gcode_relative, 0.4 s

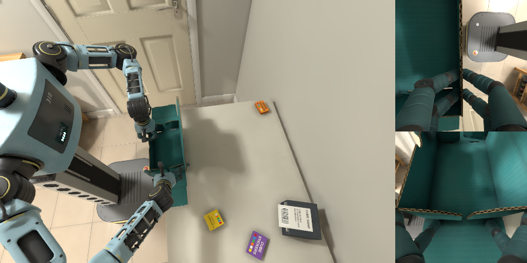R 400 -111 829, -1 67 -74, 100 2 0, 112, tips 18 -89 117, 19 94 114, -19 49 130, -19 -43 131. L 329 62 861, -9 0 -100, -100 0 9, 0, tips 18 6 130, 19 -7 130, -19 -6 130, -19 7 130. Base. Camera 546 -388 1659, 1 48 -88, 99 -13 -6

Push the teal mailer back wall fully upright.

T1 G91 G1 X-2.0 Y-0.3 Z-7.4
T1 M100 (middle) 0.0 -7.8 1.1
T1 M100 (ring) 0.0 -4.2 0.1
